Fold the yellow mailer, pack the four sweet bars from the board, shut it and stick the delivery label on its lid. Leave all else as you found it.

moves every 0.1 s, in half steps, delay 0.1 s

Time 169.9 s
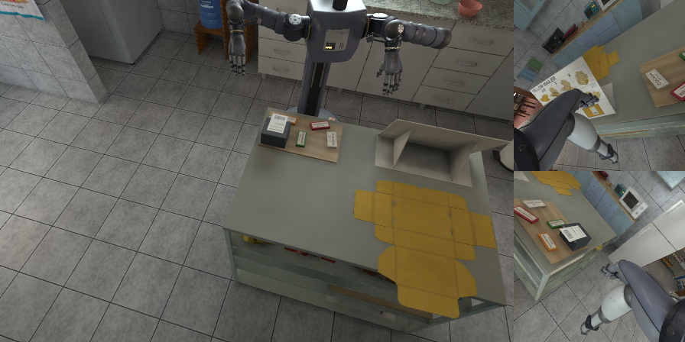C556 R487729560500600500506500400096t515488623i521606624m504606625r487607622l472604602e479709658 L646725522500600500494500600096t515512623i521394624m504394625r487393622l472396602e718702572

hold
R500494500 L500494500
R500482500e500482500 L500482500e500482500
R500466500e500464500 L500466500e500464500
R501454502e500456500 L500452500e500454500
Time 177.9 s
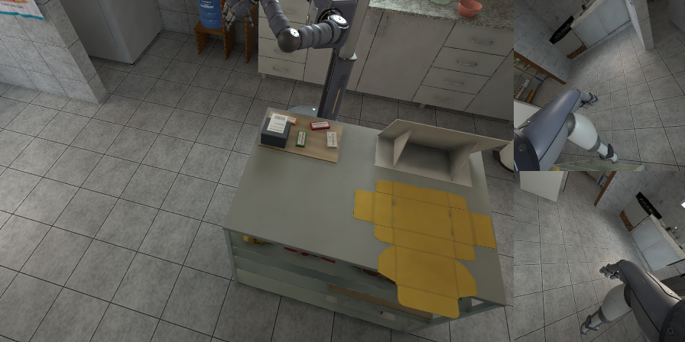C556 R476744699500600500412500452096t515488623i521606624m504606625r487607622l472604602e544735764 L484706611500600500600500507096t515512623i521394624m504394625r487393622l472396602e533682540

L501500498 B500500470
R499500498 B500500477
B500500483
R499498496 L499500496 B500500489
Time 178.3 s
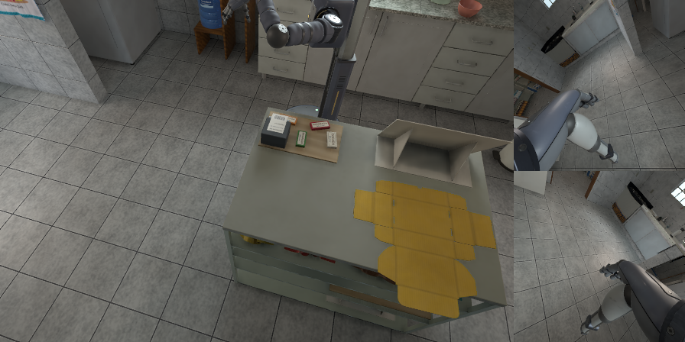C556 R481744710500600500409500459096t515488623i521606624m504606625r487607622l472604602e553735769 L481706621500600500600500498096t515512623i521394624m504394625r487393622l472396602e525682546

hold
B502500500
B506500504
L500500500 B511500507
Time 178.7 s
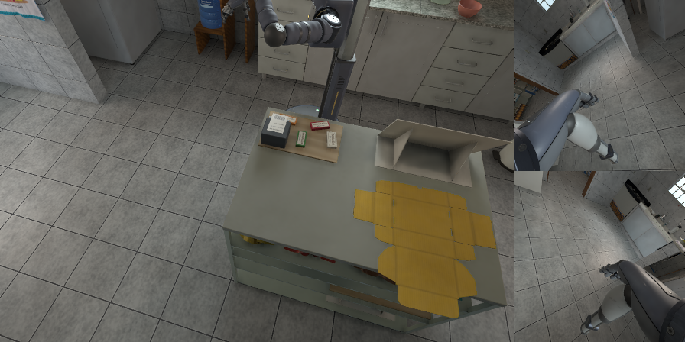C556 R481744711500600500408500461096t515488623i521606624m504606625r487607622l472604602e552735769 L480706623500600500600500497096t515512623i521394624m504394625r487393622l472396602e523682547

B517500510
B522500512
B526500514
B530500517
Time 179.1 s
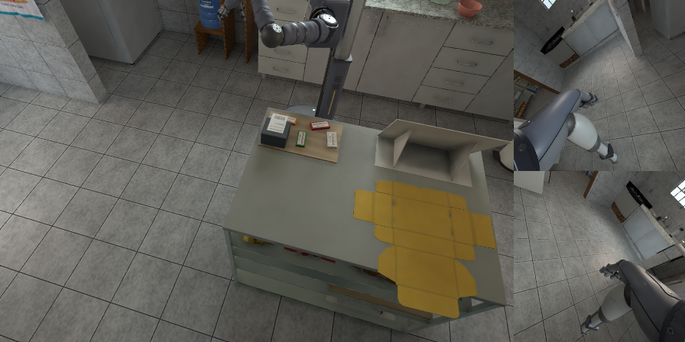C556 R471744708500600500409500458096t515488623i521606624m504606625r487607622l472604602e539735767 L473706619500600500600500500096t515512623i521394624m504394625r487393622l472396602e518682544

B534501520
L499500498 B539501522
R497502497 B543501522
B547501524
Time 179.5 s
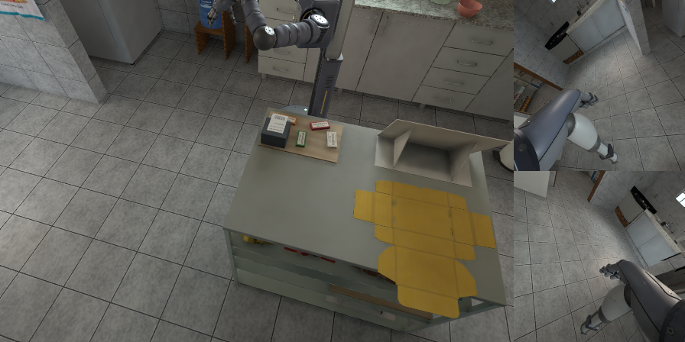C556 R452744699500600500412500452096t515488623i521606624m504606625r487607622l472604602e515735762 L459705610500600500600500506096t515512623i521394624m504394625r487393622l472396602e508682538

B551501528
B554501529
B557502531
B560502533
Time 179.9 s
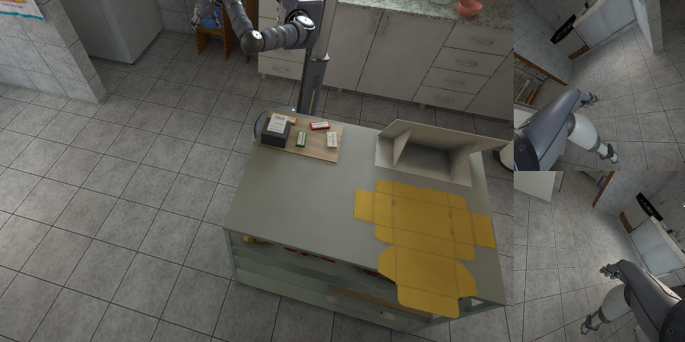C556 R425744685500600500416500445096t515488623i521606624m504606625r487607622l472604602e481735753 L440706598500600500599500515096t515512623i521394624m504394625r487393622l472396602e495682529

B563502533
B566502534
B568502536
B569503537
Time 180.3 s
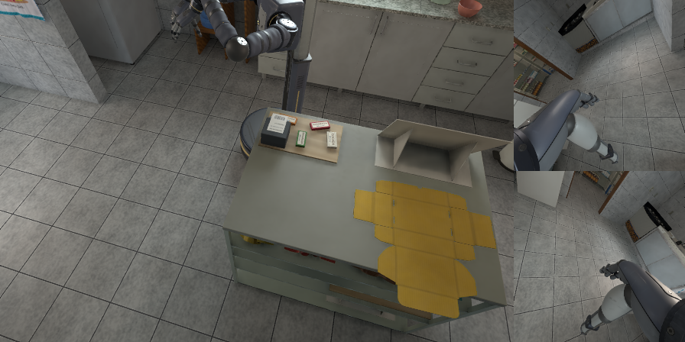C556 R394744665500600500423500436096t515488623i521606624m504606625r487607622l472604602e442735738 L418706579500600500597500525096t515512623i521394624m504394625r487393622l472396602e479682517

B571503538
L502500496 B572503538
B573503538
B574503539
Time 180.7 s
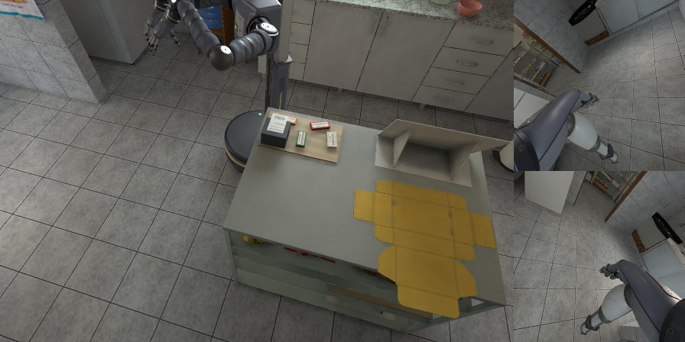C556 R362744638500600500431500427096t515488623i521606624m504606625r487607622l472604602e400735716 L396706556500600500593500537096t515512623i521394624m504394625r487393622l472396602e464682501

B574503538
B573503538
B573503538
B573503538
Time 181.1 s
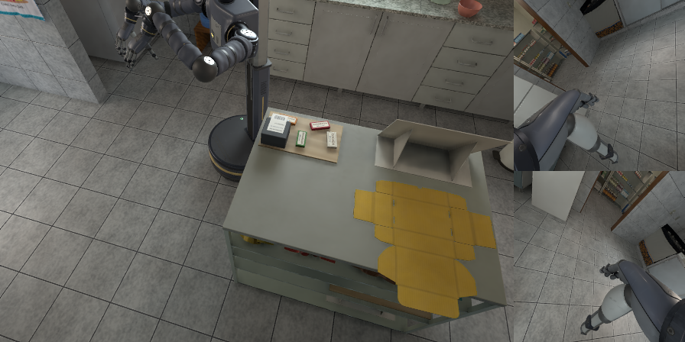C556 R332744606500600500440500420096t515488623i521606624m504606625r487607622l472604602e361735689 L376706529500600500588500548096t515512623i521394624m504394625r487393622l472396602e451682483

B572503538
B570503537
B568503535
B566502534
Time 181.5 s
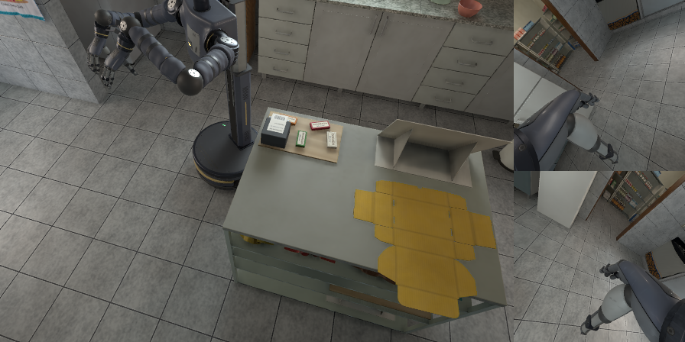C556 R310744577500600500449500414096t515488623i521606624m504606625r487607622l472604602e334735666 L362706505500600500582500557096t515512623i521394624m504394625r487393622l472396602e442682470

B564502533
B561502533
B559502532
B556502529
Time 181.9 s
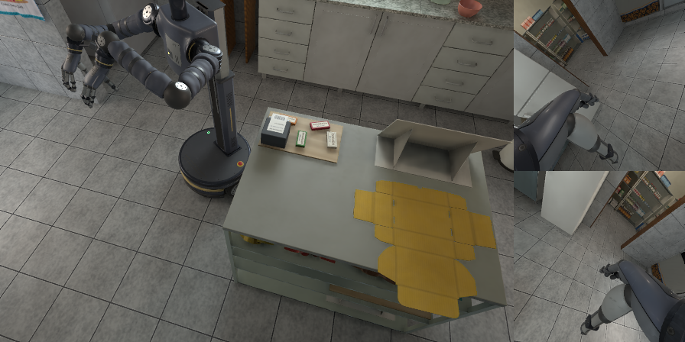C556 R289744541500600500460500408096t515488623i521606624m504606625r487607622l472604602e299735629 L349706475500600500575500566096t515512623i521394624m504394625r487393622l472396602e432682448

B552502527
B548502525
B544501522
L501498503 B541501520
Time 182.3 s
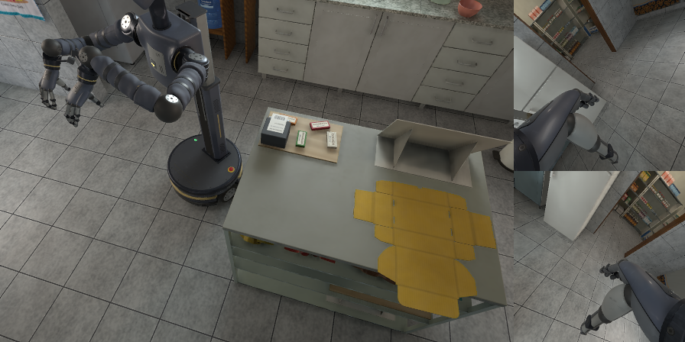C556 R276744513500600500468500405096t515488623i521606624m504606625r487607622l472604602e280735603 L342706453500600500569500572096t515512623i521394624m504394625r487393622l472396602e427682434

B537501519
B532501517
R501498503 L502500501 B527501513
B523501510
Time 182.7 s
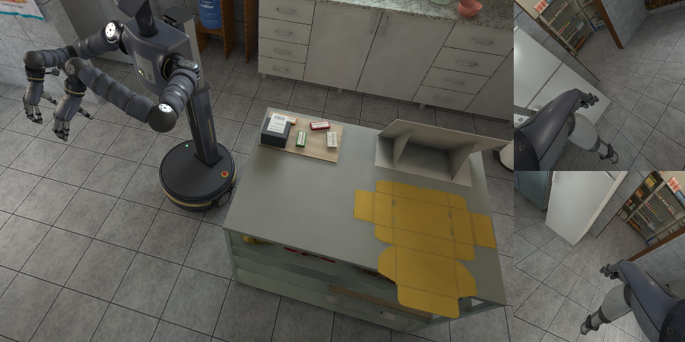C556 R269744494500600501474501404096t515488623i521606624m504606625r487607622l472604602e269735585 L338706438500600500565500576096t515512623i521394624m504394625r487393622l472396602e425682424

B518501507
B513501505
B509500504
hold
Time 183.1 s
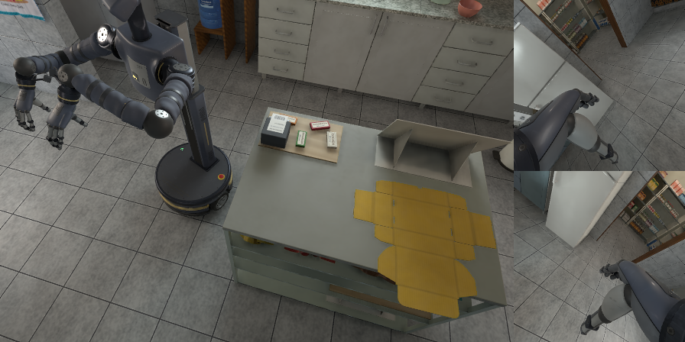C556 R266744486500600500476500403096t515488623i521606624m504606625r487607622l472604602e265735579 L336706431500600500563500578096t515512623i521394624m504394625r487393622l472396602e423682420

B505501507
B513501518
B525501530
R499504487 B536502537
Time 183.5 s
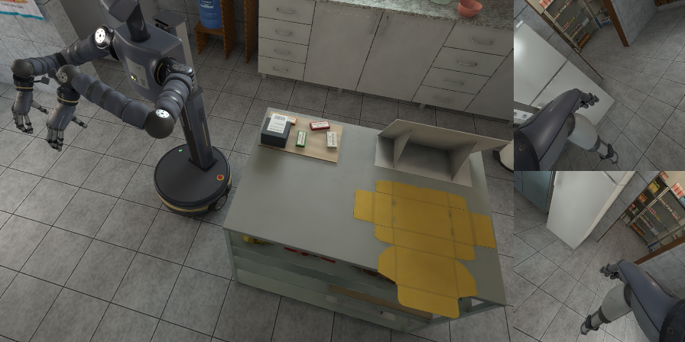C556 R267743478500600500480500402096t515488623i521606624m504606625r487607622l472604602e259735566 L339705427500600499560501580096t515512623i521394624m504394625r487393622l472396602e427682417

L497506488 B546502546
B554503554
L503500497 B559503562
R504500498500498500500 B562504568
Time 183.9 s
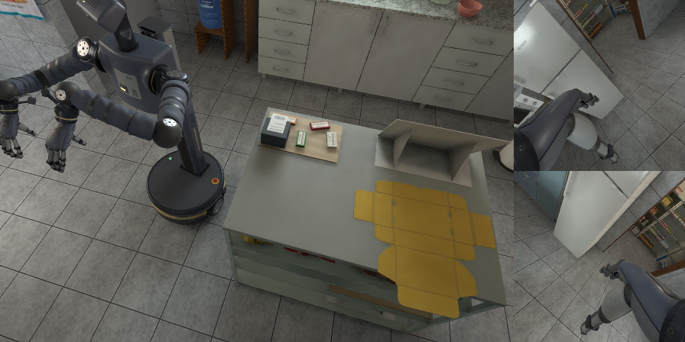C556 R267744439500600500496500400096t515488623i521606624m504606625r487607622l472604602e246735523 L347706401500600500546500589096t515512623i521394624m504394625r487393622l472396602e437682406

B564504571
R503500497500500500500 B564504570
B562504567
B557503563
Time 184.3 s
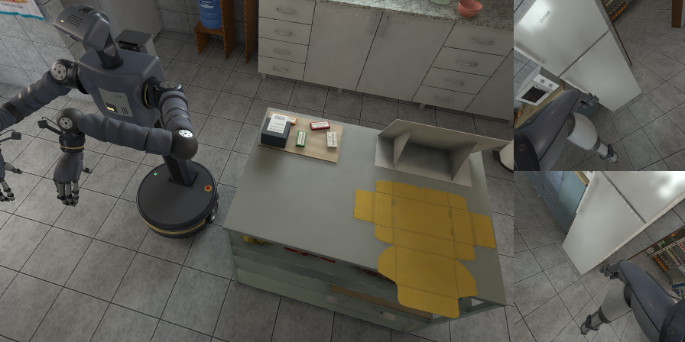C556 R280744390500600500519500402096t515488623i521606624m504606625r487607622l472604602e240735467 L366706369500600500525500597096t515512623i521394624m504394625r487393622l472396602e452682395

B550503556
B542502547
R501496506 B533501536
L499498507 B523501523
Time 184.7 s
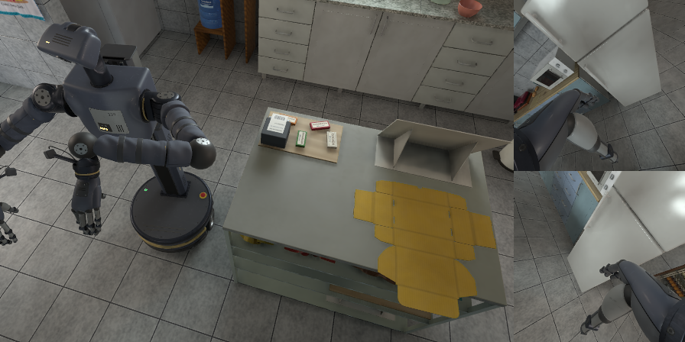C556 R296744355500600500535500406096t515488623i521606624m504606625r487607622l472604602e243735428 L385706349500600500509500600096t515512623i521394624m504394625r487393622l472396602e464682389

R496498506 B511501512
R495498509 L494496507 B503500504
B502500508
R500496504 B505501518
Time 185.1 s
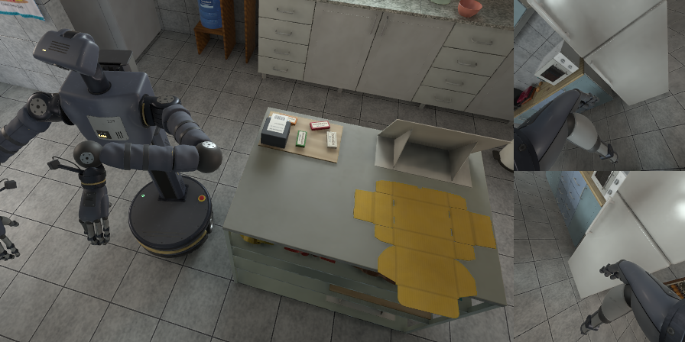C556 R299744349500600500537500407096t515488623i521606624m504606625r487607622l472604602e244735423 L388706346500600500506500600096t515512623i521394624m504394625r487393622l472396602e465682388

B508501526
R507502491 B510501531
L505502496 B513501537
B515501543
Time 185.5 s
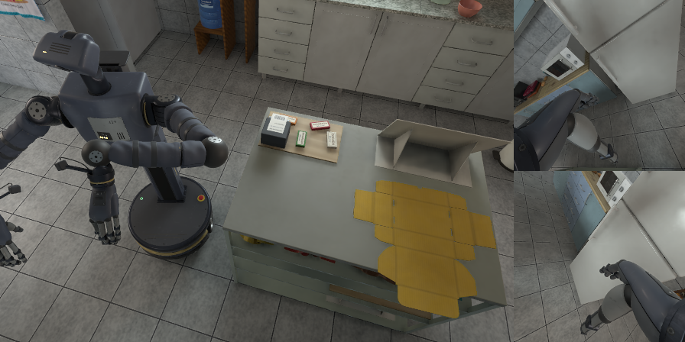C556 R311744340500600500545500411096t515488623i521606624m504606625r487607622l472604602e250735406 L399706344500600500497500600096t515512623i521394624m504394625r487393622l472396602e474682394

B517501548
B519501554
L504502499 B521502560
B523502565
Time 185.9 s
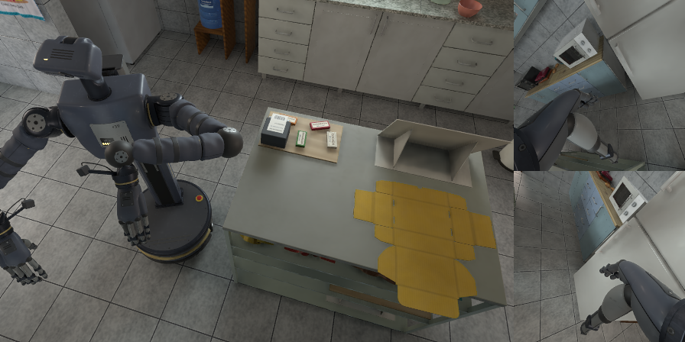C556 R334744325500600500559500420096t515488623i521606624m504606625r487607622l472604602e264735378 L420706344500600500481500598096t515512623i521394624m504394625r487393622l472396602e487682405

R504500502 B524502568
B525502570
B525502574
B526502576
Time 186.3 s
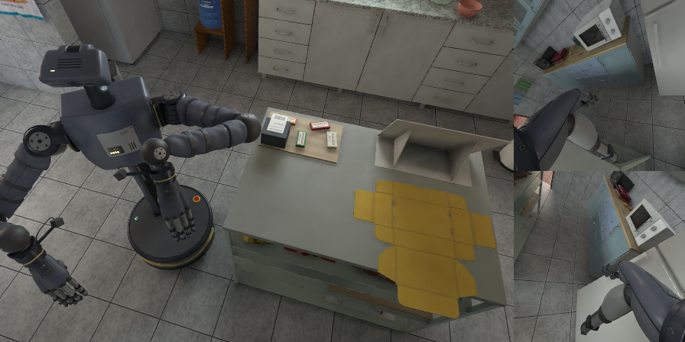C556 R369744310500600500576500435096t515488623i521606624m504606625r487607622l472604602e289735347 L449706348500600500459500591096t515512623i521394624m504394625r487393622l472396602e500682423

B527502578
R502498500 B528502579
B527503580
B527503579
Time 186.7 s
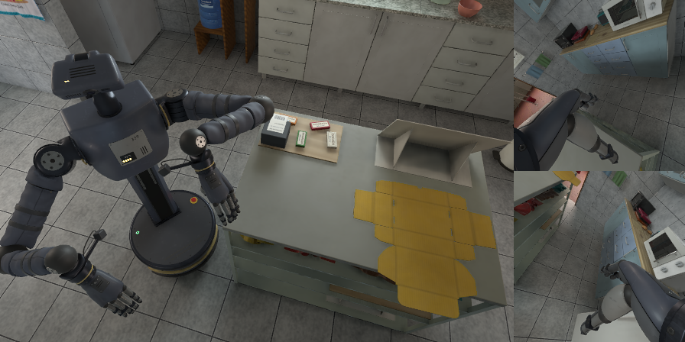C556 R411744304500600500590500456096t515488623i521606624m504606625r487607622l472604602e326735319 L479706361500600500438500578096t515512623i521394624m504394625r487393622l472396602e510682447

B527502575
B526502572
B524502572
B523502569
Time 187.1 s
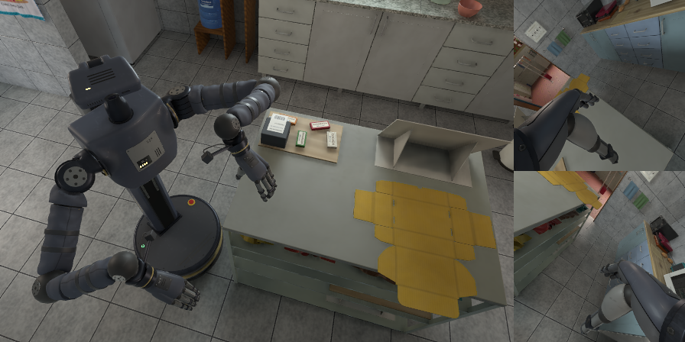C556 R448744307500600500597500476096t515488623i521606624m504606625r487607622l472604602e355735305 L502706377500600500423500563096t515512623i521394624m504394625r487393622l472396602e513682464

B522502564
B521502559
R497500500 B519502554
B517502548
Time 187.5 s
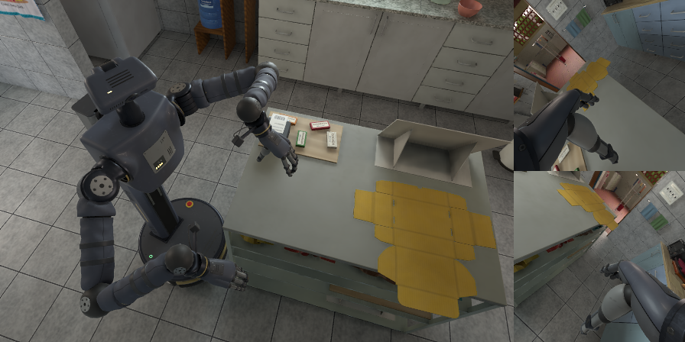C556 R485744319500600500600500499096t515488623i521606624m504606625r487607622l472604602e399735296 L522706400500600500410500544096t515512623i521394624m504394625r487393622l472396602e512682489

B514501542
L497498500 B512501535
B510501530
R499500498 B508501524
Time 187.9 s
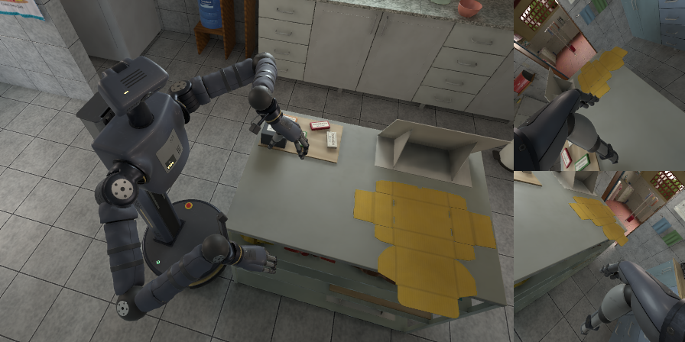C556 R502744328500600500599500510096t515488623i521606624m504606625r487607622l472604602e415735295 L530706412500600500406500533096t515512623i521394624m504394625r487393622l472396602e511682498

R499500498 L499500498 B505501516
R496500498 L498500497 B502501509
R496498498
hold
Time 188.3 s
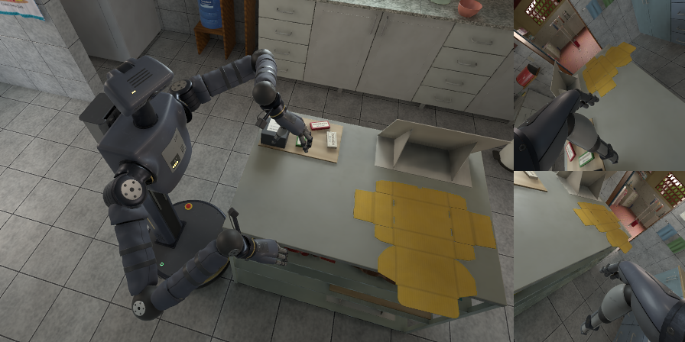C556 R509744332500600500599500515096t515488623i521606624m504606625r487607622l472604602e424735295 L533706418500600500404500529096t515512623i521394624m504394625r487393622l472396602e510682502

hold
hold
hold
hold
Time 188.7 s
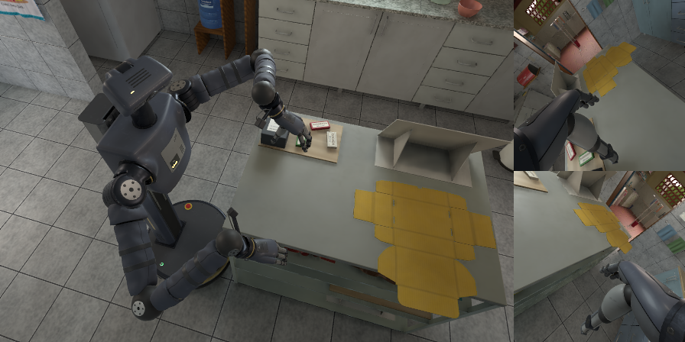C556 R509744332500600500599500515096t515488623i521606624m504606625r487607622l472604602e424735295 L532706418500600500404500528096t515512623i521394624m504394625r487393622l472396602e509682502

hold
B500500500 E502502
E518515
E543537
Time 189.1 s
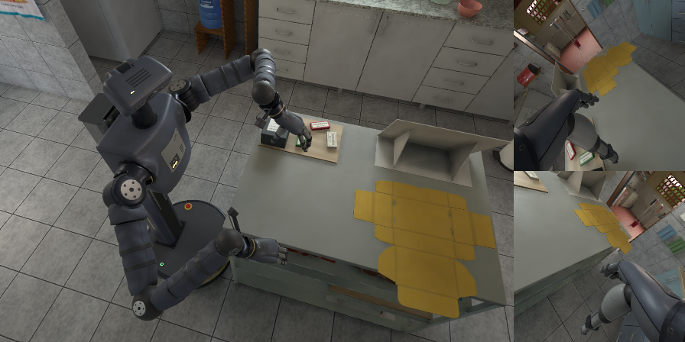C556 R509744332500600500599500516096t515488623i521606624m504606625r487607622l472604602e424735295 L532706418500600500404500528096t515512623i521394624m504394625r487393622l472396602e509682503

E565555
E568558
E549542
hold
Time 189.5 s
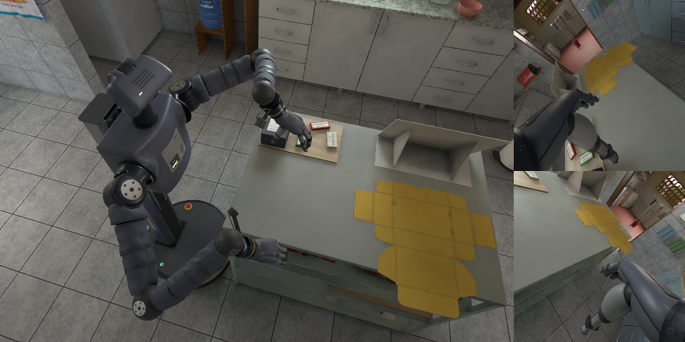C556 R509744333500600500599500516096t515488623i521606624m504606625r487607622l472604602e424735295 L532706418500600500404500528096t515512623i521394624m504394625r487393622l472396602e509682503

hold
hold
hold
hold
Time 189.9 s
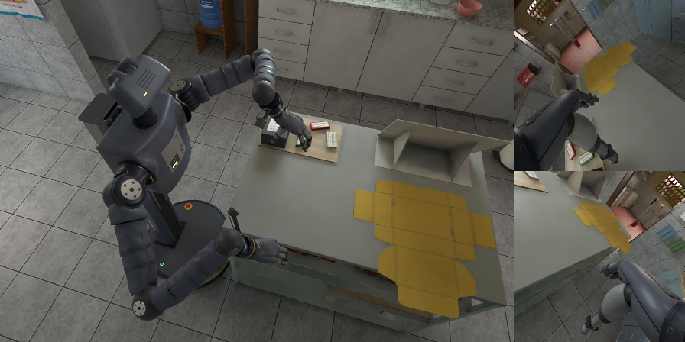C556 R509744332500600500599500516096t515488623i521606624m504606625r487607622l472604602e424735295 L532706418500600500404500528096t515512623i521394624m504394625r487393622l472396602e509682503

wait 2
Lt514491502i501494498m500497500
Lt545464498i502482491m500486497r499494498l499499499
Lt559434481i504473484m500477494r498484493l497496498
Lt541415461i505470477m500466485r496469483l493489492
Lt501419454i503481483m500472484r497476485l490481483
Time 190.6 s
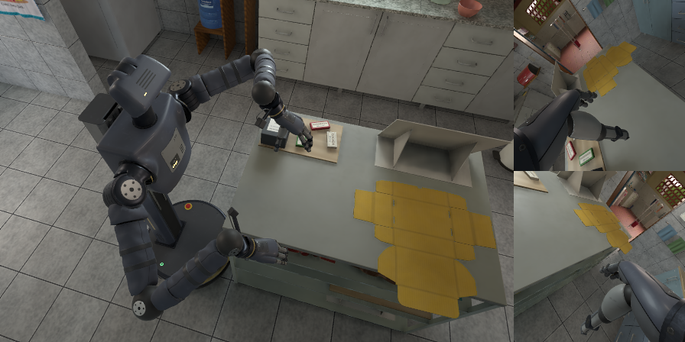C556 R509744332500600500599500516096t515488623i521606624m504606625r487607622l472604602e424735295 L532706418500600500404500528076t571465615i524373613m504375621r486382617l470395602e509682503

Lt480447468m500479484r497481484l492487488
Lt480477487
Lt490495500i501499499m501502502r499495495
Lt494506509i502508507m501547523r501521515l499506504
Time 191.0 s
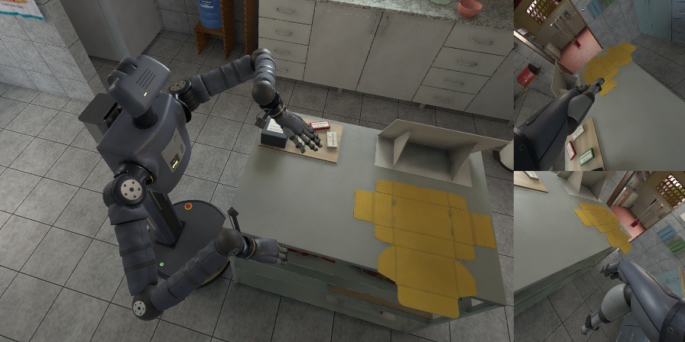C556 R509744332500600500599500516096t515488623i521606624m504606625r487607622l472604602e424735295 L532706418500600500404500528028t560399575i526362603m504348604r483357599l461380589e509682503

Lt490513515i503520514m501597506r504575518l505541517
Lt482519515i503519513m501600458r507602481l514576497
Lt478516510i501517509m501559439r506576444l516572461
Li500508503r503531447l519534449
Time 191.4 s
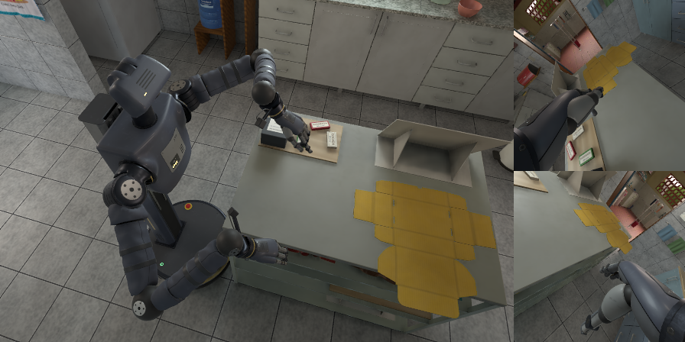C556 R509744332500600500599500516096t515488623i521606624m504606625r487607622l472604602e424735295 L532706418500600500404500528000t544414592i529385620m505457592r489451602l463448599e509682503

Lt493504500i500506501m500500486r501503476l506505469
Lt499503502i501498498m500500496r500500495l500500491
Lt500501501i501496497m500500498r500499495l500500497
Rt515509502i501506498m500502500 Lt500501500i501495497r500499496
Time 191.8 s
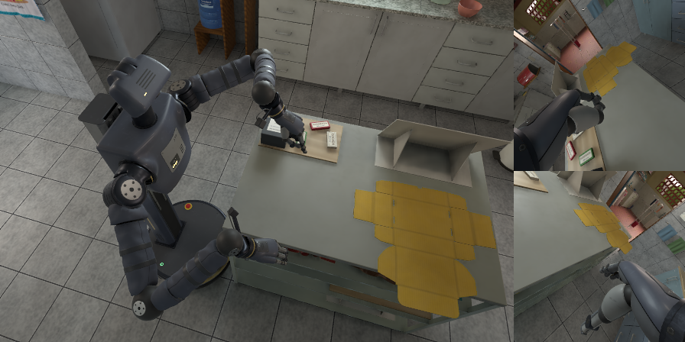C556 R509744332500600500599500516096t515488623i521606624m504606625r487607622l472604602e424735295 L532706418500600500404500528000t533421595i528395624m506460565r490463562l478463557e509682503

Rt545536498i502518491m500514497r499507498l499501499 Li500496497
Rt559566481i504527484m500523494r498516493l497504498 Li500496497
Rt540585461i504530477m500535485r496530483l493511492 Li500496497
Rt501581454i503519483m501528484l490519483 Li501496497
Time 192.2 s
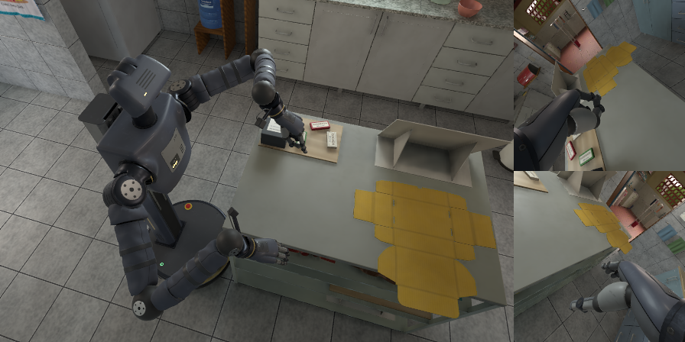C556 R509744332500600500599500516076t571535615i524627613m504625621r486618617l470605602e424735295 L532706418500600500404500528000t533422595i528394624m506460564r490462559l478463555e509682503

Rt480553468m501521484r497520484l492513488 Li501496497
Rt481523487m500509492 Li501496497
Rt490505500i501501499m500497503r499504495 Li500496497
Rt494494509i502492507m500452523r501478515l499494504 Li500496497
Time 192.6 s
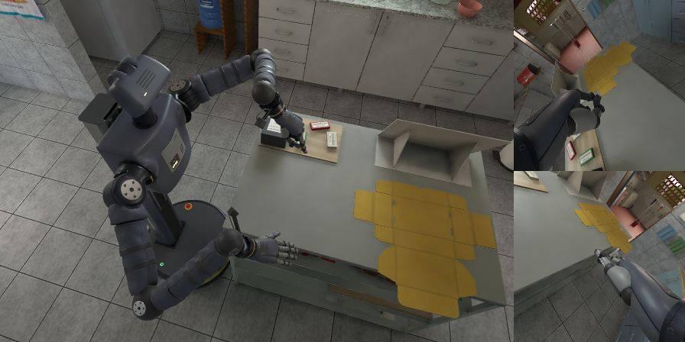C556 R509744332500600500599500516029t561601576i526638603m505651604r483643600l462620589e424735295 L532706418500600500404500528000t533422595i528394624m506460564r490462559l478463555e509682503

Rt490487515i503480514m500403505r505425518l505459517 Li500496497
Rt482481515i503481513m501401457r507399480l514425497 Li501496497
Rt480485510i501483509m502442438r506424444l516428461 Li501496497
Rt485491503i500492503r503469448l505461450 Li501496497
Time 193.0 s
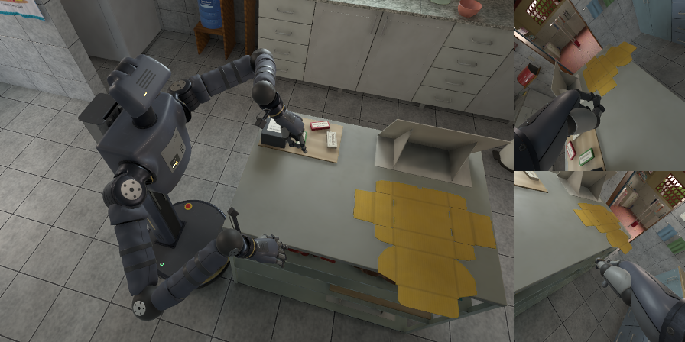C556 R509744332500600500599500516000t544586592i529615620m505543592r489549602l473558600e424735295 L532706418500600500404500528000t533422595i528394624m506460564r490462559l478463555e509682503

Rt493495501i500494501m500500486l506492470
Rt498497501i501502498m500500496r500500494
Rt499499500i501504497r500501495l501501496 L502502499
Rt499499500i501505497 L519522494499502498500
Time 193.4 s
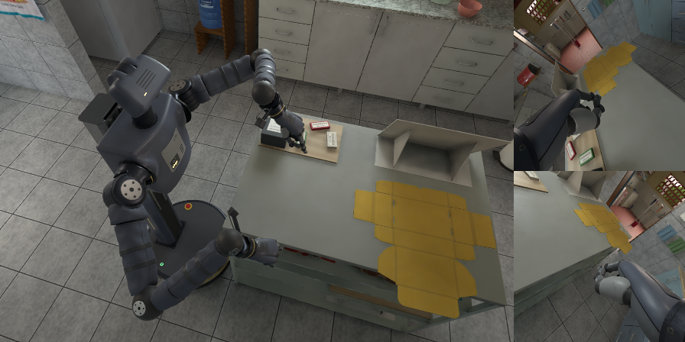C556 R509744332500600500599500516000t534579595i528605624m506540564r490537562l478536558e424735295 L532706418500600500404500528000t533422595i528394624m506460564r490462559l478463555e509682503

Rt500499499i501504497l500500498 L540546488499504496500
Rt500499500i500504497l500500499 L558564483499504496500
Ri500504497 L567572480499504496500
Ri500504497 L570576477496506495500
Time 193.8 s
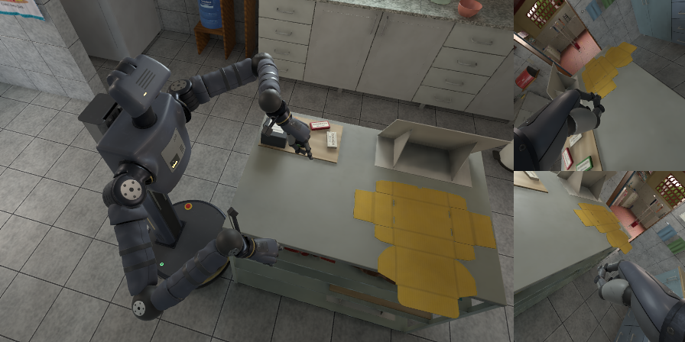C556 R509744332500600500599500516000t533578594i528606624m506540564r490538559l478537555e424735295 L540714416502600499405502530000t533422595i528394624m506460564r490462559l478463555e511688502

Ri501504497 L569576478496506495500
Ri501504497 L569576480498504494500e508538485
Ri501504497 L571576479498504492500e508534479
L570578477498506492500e506536479
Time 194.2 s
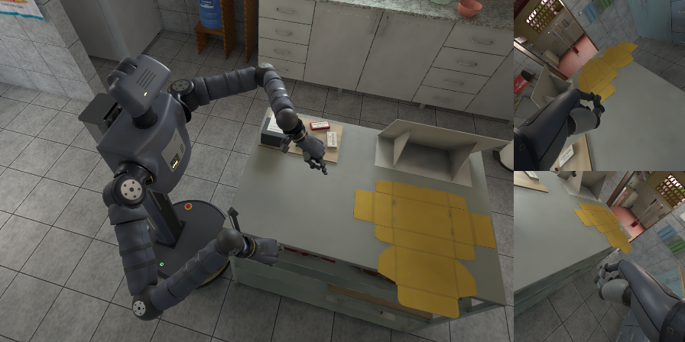C556 R509744332500600500599500516000t533578595i528606624m506540564r490538559l478537554e424735295 L558733410505600498406506534000t533422595i528394624m506460564r490462559l478463555e513699498

Ri500504497 L570578477496506493500
Ri500504497 L570576477496506495500
Ri500504497 L570576477496506495500
Ri501504497 L570576477498504492500
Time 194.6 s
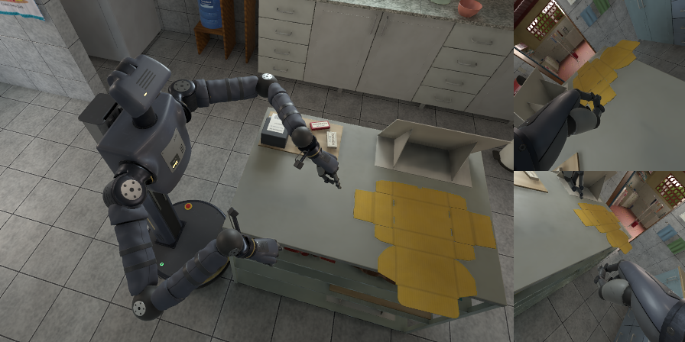C556 R509744332500600500599500516000t533578595i528606624m506540564r490538559l478537554e424735295 L573750405509600496408510538000t533422595i528394624m506460564r490462559l478463555e515708490

Ri501504497 L570576477498504492500
Ri501504497 L570576477496506493500
L569572478496506493500e499534440
L560562483e497526438
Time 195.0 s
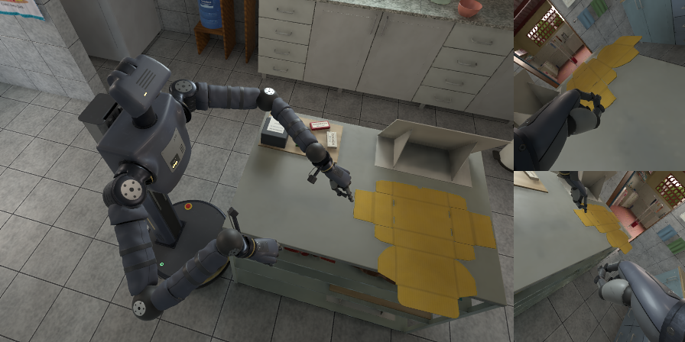C556 R509744332500600500599500516000t533578595i528606624m506540564r490538559l478537554e424735295 L587765401513599494410514541000t533422595i528394624m506460564r490462559l478463555e515715482

Ri500504497 L548550486498502494500e495524441
Ri500504497 L528530490
hold
Ri501504497
